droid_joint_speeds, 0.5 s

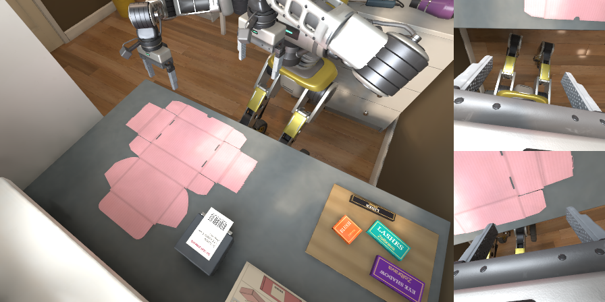R joints 77 53 -57 106 -93 108 -136, 440 -245 918, 9 6 -99, 12 -99 -5, 110. L joints 121 24 -79 115 -54 98 -84, 276 42 1034, 0 0 -100, 0 -100 0, 110. Torso joints 290. Base. Camera 695 360 1459, -32 -38 -87, -70 71 -5

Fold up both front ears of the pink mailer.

[-0.08, 0.03, -0.25, 0.01, -0.09, -0.25, -0.03, 0.00, -0.31, 0.05, -0.32, 0.10, -0.49, -0.27, 0.04, 0.00, 0.000, 0.000, 0.000, 0.000]
